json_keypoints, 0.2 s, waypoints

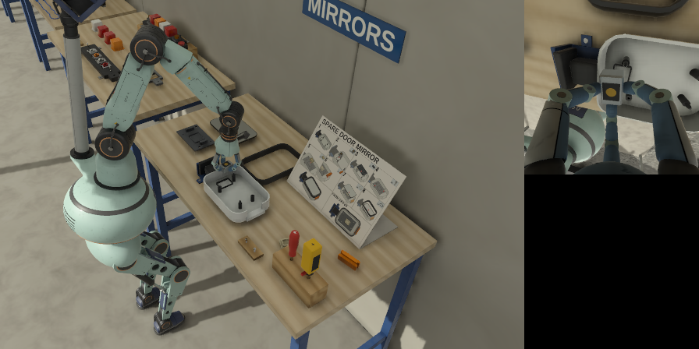R 287 -203 108, -5 17 -98, -44 -89 -13, 31, tips 0 -25 147, 22 13 147, -18 10 146. Base. Camera -457 -1350 1241, 48 59 -65, 79 -61 2
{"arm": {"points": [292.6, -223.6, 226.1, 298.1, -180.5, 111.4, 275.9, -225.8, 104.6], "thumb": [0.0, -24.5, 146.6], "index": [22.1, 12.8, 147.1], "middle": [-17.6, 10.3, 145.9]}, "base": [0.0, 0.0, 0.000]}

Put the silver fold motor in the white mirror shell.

{"arm": {"points": [284.5, -231.4, 202.3, 284.2, -192.2, 87.4, 264.9, -222.3, 82.8], "thumb": [1.0, -14.5, 142.7], "index": [11.0, 2.1, 141.1], "middle": [-12.3, 6.3, 143.6]}, "base": [-0.1, -0.1, 0.000]}
